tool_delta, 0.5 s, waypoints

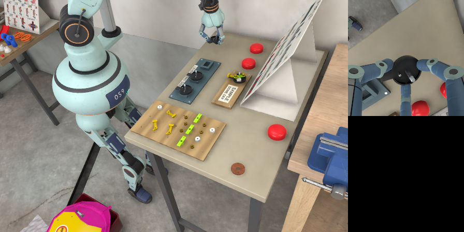R 78 683 1086, 9 99 14, 99 -7 -8, 43, tips 0 -31 146, 25 14 146, -25 14 145. Base. Camera 744, -11 72 68, 99 16 0

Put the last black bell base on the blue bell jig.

R439475489501488583486t500508498i491493496m511494496
